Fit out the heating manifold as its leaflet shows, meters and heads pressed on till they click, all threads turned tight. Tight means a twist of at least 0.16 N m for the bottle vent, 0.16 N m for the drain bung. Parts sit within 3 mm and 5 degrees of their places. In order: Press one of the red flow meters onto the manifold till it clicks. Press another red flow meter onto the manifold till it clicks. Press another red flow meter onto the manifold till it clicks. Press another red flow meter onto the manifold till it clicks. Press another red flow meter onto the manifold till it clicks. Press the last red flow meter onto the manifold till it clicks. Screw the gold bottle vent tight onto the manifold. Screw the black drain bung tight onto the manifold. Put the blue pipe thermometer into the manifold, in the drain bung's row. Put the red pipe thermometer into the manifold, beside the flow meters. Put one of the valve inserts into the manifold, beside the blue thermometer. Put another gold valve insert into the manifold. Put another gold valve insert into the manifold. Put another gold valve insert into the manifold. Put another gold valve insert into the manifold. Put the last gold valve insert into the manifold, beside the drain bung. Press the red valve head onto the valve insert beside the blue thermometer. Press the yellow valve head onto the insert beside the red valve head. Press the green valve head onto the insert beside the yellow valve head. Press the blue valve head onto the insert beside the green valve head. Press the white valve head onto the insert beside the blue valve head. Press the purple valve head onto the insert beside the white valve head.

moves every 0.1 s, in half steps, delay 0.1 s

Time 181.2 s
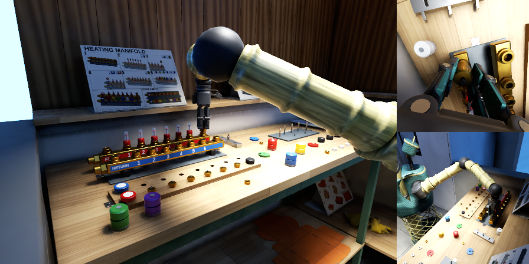C514 R505553506499600500499500400029e512489386

R502500499500504500500
hold
R502500499500500500520
hold
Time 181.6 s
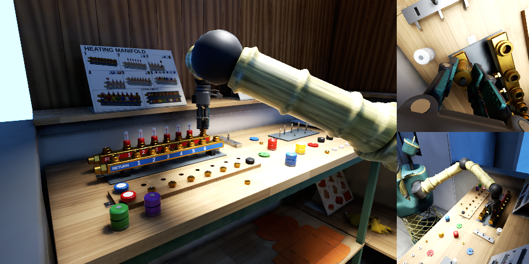C514 R505553506500600500488500401029e512490386

hold
hold
R500498500500492500500
R500498500500456500500e505488501
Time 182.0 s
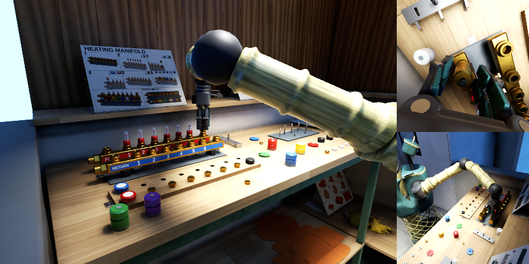C514 R505554506500600500488500401049e512490386

R502498499500416500500
R501498497500398500500e520460502
R501496497500394500500e521460504
R499498498500394500500
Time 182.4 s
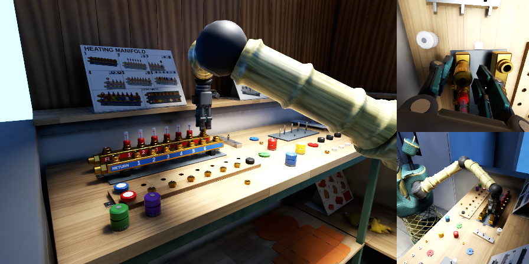C514 R505553506500600500549500413049e516483387

R500498500500396500500e527454510
R502498499500396500500
R499498498500394500500e530456512
R499498498500394500500
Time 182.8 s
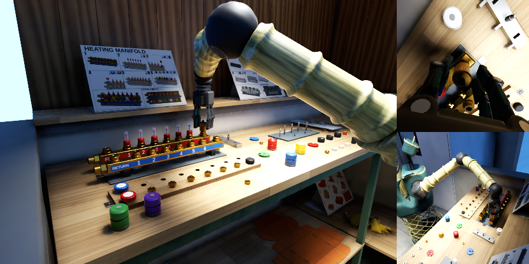C514 R505554507500600500593500464049e521475389

R502498499500394500500e535454517
R502498499500394500500
R501498497500394500500e542452520
R499498498500396500500
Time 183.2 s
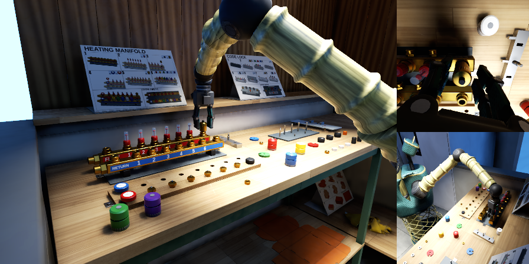C514 R505554507500600500591500542049e529464393

R499498498500396500500e547454526
R500498500500394500500
R501498497500394500500e553456532
R502498499500394500500
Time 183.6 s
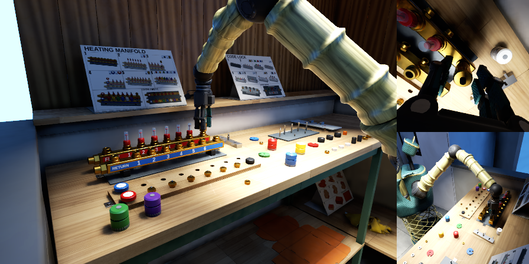C514 R505553507500600500534500594049e539454399

R499498498500396500500e557462538
R500498500500396500500
R502498499500394500500e563468544
R502498499498394501500
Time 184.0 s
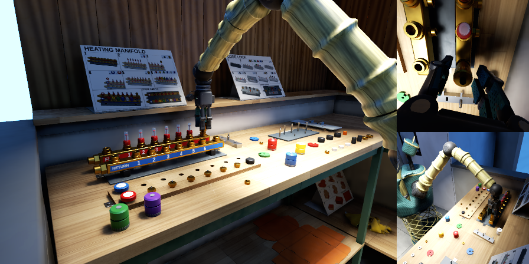C514 R505553507500600500447500585049e555444410

R499498498498402501500e559478546
R499498498500440500500
R499498498500480500500
hold
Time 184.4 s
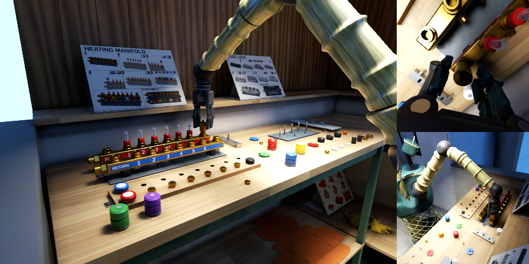C514 R505553507500600500410500544049e563441416

hold
hold
hold
R500498496
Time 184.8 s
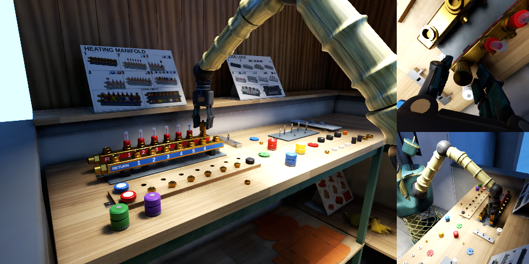C514 R505553507500600500410500543049e563441417

hold
hold
hold
R502498499500500500460
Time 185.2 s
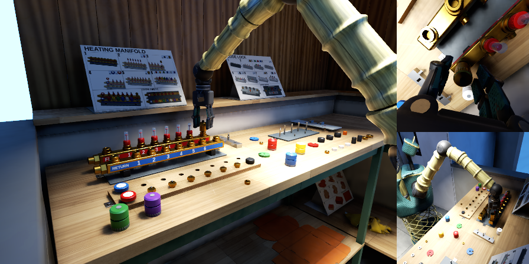C514 R505553506500600500410500543049e563441416

R502498499500500500460
R499498498500500500460
R501500497500500500470
hold
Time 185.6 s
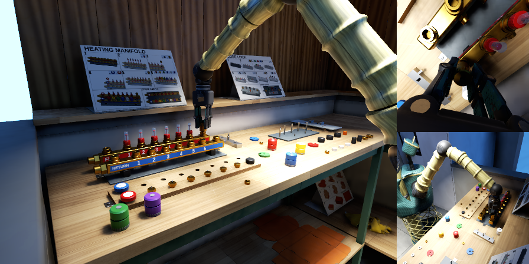C514 R505553506500600500410500543029e563441417

hold
R501500497500522500500
R501500497500566500500
R501500497500596500500e438524453
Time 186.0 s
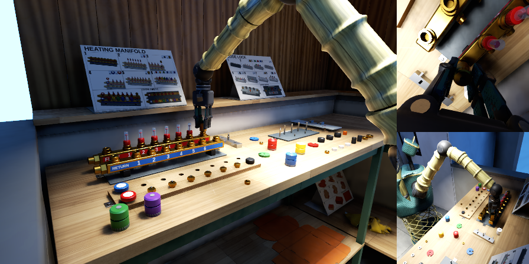C514 R505553506500600500416500555029e562441416

R501500497502606499500
R501500497501606497500
R501500497501606497500e431540452
R502500499501608497500
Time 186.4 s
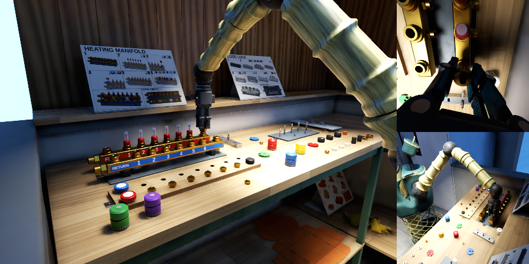C514 R505553506499600500479500598029e550446406

R501500497501608497500e434550458
R501498497501606497500
R501498497501606497500e443552466
R501498497502606499500e445554469
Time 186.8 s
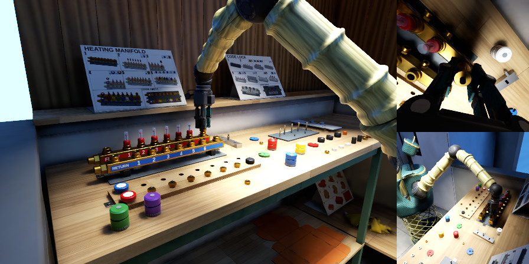C514 R505553506500600500556500583029e537456397

R501498497502606499500
R501498497500606500500e452554477
R501498497500606500500
R501498497501606497500e460552484
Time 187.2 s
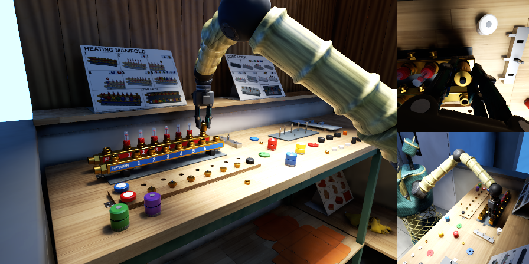C514 R505553506499600500598501518029e527467392

R501498497501604497500e463552484
R501498497502604499500e465552488
R501498497500606500500
R501498497500606500500e471550494
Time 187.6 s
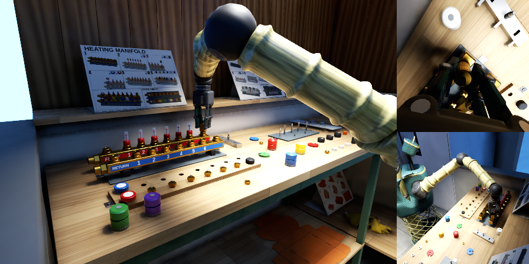C514 R505553506499600500582500442029e519477388

R501498497500606500500
R499498498501606497500e476546495
R499498498500606500500e477548497
R499498498500606500500
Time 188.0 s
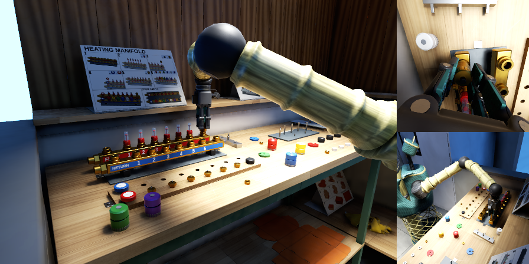C514 R505553506500600500516500401029e514487387

R499498498502606499500e483540498
R499498498502606499500e483540498
R499498498500606500500e484540500
R499498498502582499500
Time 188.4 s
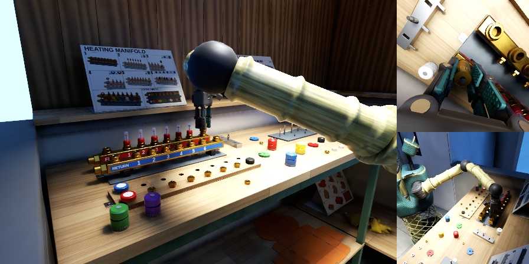C514 R505553506500600500440500420029e510496386

R499498498502540499500
hold
hold
R499498498500498500520
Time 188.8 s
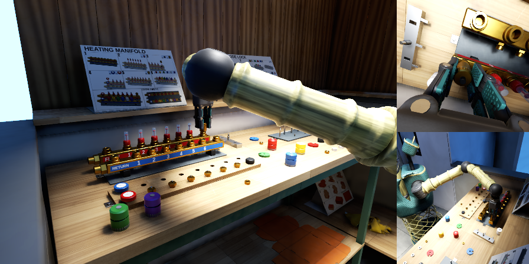C514 R505553506500600500420500440029e508500386

hold
hold
hold
R503498501500492500500
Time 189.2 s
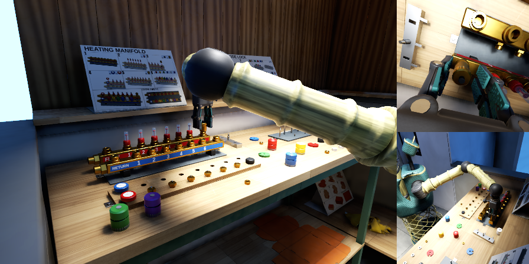C514 R505553506500600500421500439049e508499386

R502498499500456500500e504488500
R502498499500416500500
R501500497500398500500e513466499
R502498499500396500500e513466499
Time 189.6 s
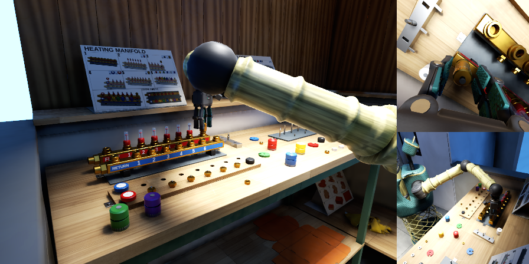C514 R505553506500600500453500412049e510496386

R502500499500394500500e515464503
R500498500500394500500
R501498497500394500500e520460502
R501496497500394500500
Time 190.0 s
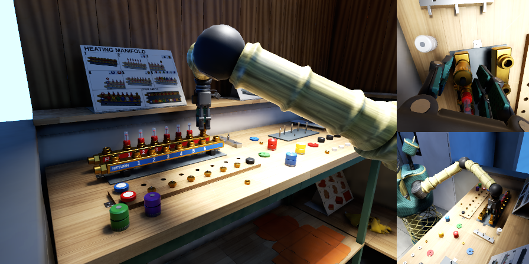C514 R505553506500600500530500405049e513488387

R500498500500394500500e523458508
R500498500500394500500
R502500499500394500500e527456510
R501498497500394500500
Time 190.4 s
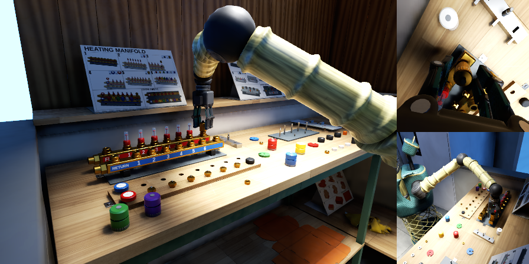C514 R505553506500600500589500455049e518478388

R501498497500394500500e533454513
R501496497500394500500
R500498500500396500500e536454518
R500498500500396500500
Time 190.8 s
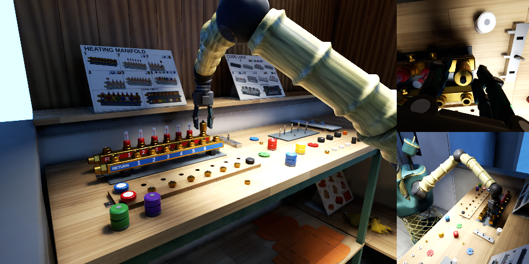C514 R505553506500600500595500533049e526468391

R502500499500394500500e542454524
R502498499500394500500
R501498497500394500500e549454529
R499496498500394500500
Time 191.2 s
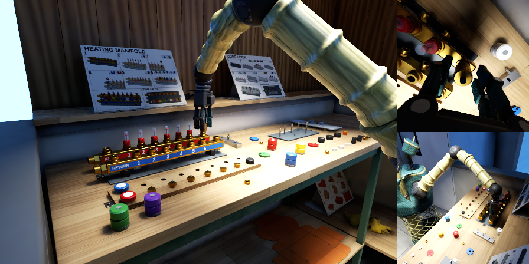C514 R505553506500600500543500590049e535457396

R500498500500394500500e555458535
R502498499500396500500
R501500497500396500500e561464541
R499498498498394501500e562466543
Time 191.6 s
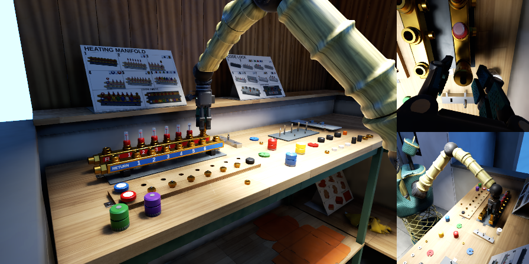C514 R505553506500600500465500594049e547448404

R500498500498394501500
R500498500500402500500
R501498497500440500500e537486527
R500498496500480500500
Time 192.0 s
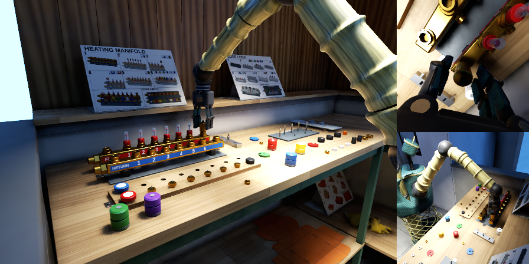C514 R505553507500600500411500546049e561442415

hold
R500498500
R503498501500500500460
R502500499500500500460
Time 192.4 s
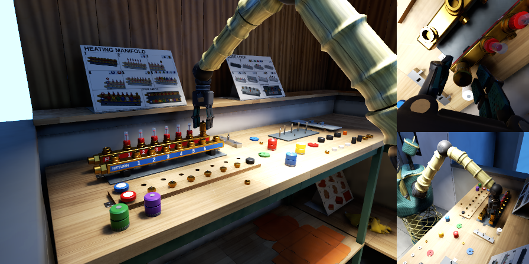C514 R505553506500600500410500543049e562441416

R499500498500500500460
R501498497500500500469
R501498497500508500500
R501498497500544500500
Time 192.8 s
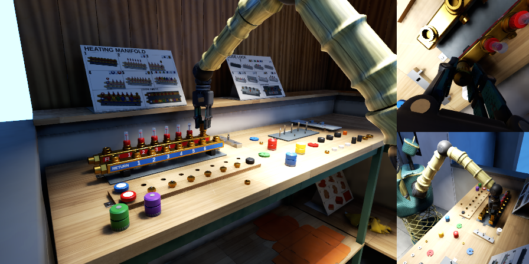C514 R505553506500600500411500545029e562441415

R501498497500584500500e448520459
R501498497500604500500
R501498497502606499500e430536448
R501498497502606499500
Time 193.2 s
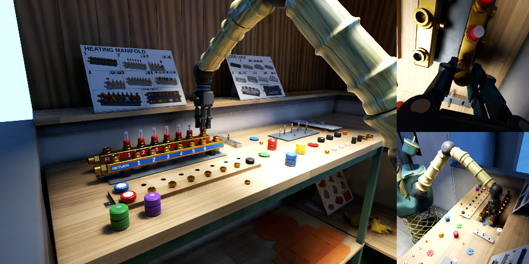C514 R505553506499600499452500588029e554444409

R501498497501606497500e433544453
R501498497501606497500
R501498497501606497500e437550460
R501498497501606497500
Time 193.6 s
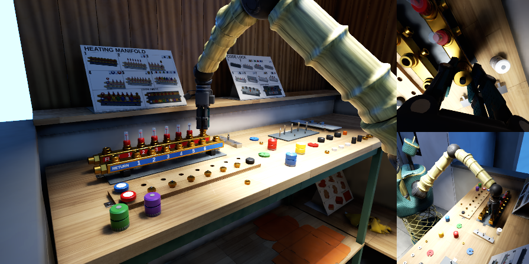C514 R505553507499600500529501596029e540453400

R501498497501606497500e445552469
R501498497502606499500
R501498497502606499500e453554474
R501498497501606497500
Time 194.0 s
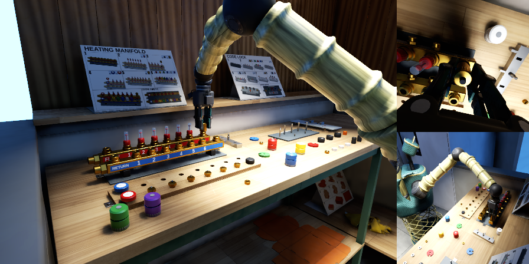C514 R505554506499600500589501546029e529463393

R501498497501606497500e458554480
R501498497502604499500e462552483
R501498497502606499500e466552485
R501498497500606500500e468550489
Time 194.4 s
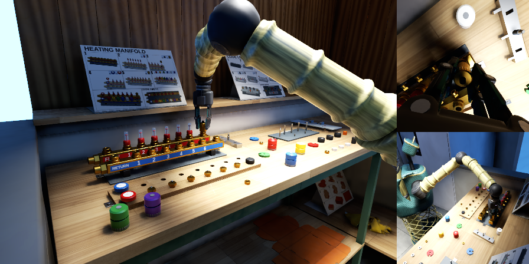C514 R505554506500600500595500469029e521474389

R501498497500606500500
R501498497502606499500e475546494
R501498497500606500500e475548494
R501498497500606500500
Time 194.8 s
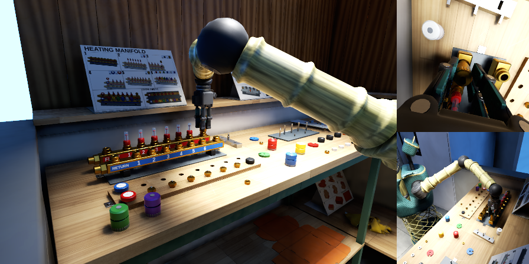C514 R505554506500600500544500410029e515484387

R501498497502604499500e480542498
R499498498500604500500e480546498
R499498498500606500500
R499498498500606500500e486538499
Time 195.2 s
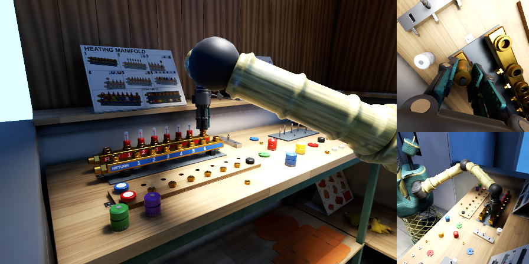C514 R505554506500600500457500410029e510495386

R499496498500598500500
R499496498500562500500
R499496498500522500500
hold
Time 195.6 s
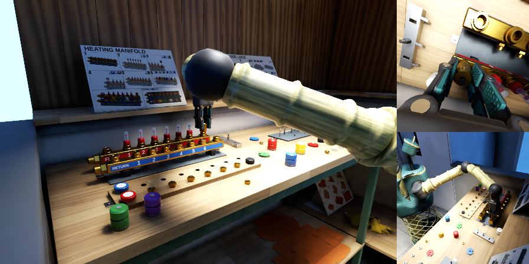C514 R505554506500600500421500439029e508500386

R499496498500500500500
hold
R499496498500500500520
hold
hold
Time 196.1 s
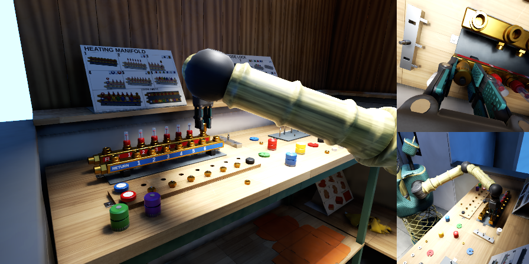C514 R505554506500600500420500440037e508500386

R502500499
R503500501500492500500e498504501
R502500499500454500500e503492501
R502500499500416500500
